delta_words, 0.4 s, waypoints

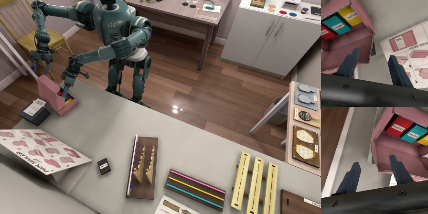R -769 798 813, -26 76 -60, 96 24 -11, 56. L -561 796 645, -51 76 -41, 31 -28 -91, 56. Base. Camera 976, 0 83 56, 100 -1 0

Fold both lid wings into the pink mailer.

R left 4 down 10 near 7 close 16 L left 8 down 11 near 4 tipaway 1 ccw 1 close 16 B500501500
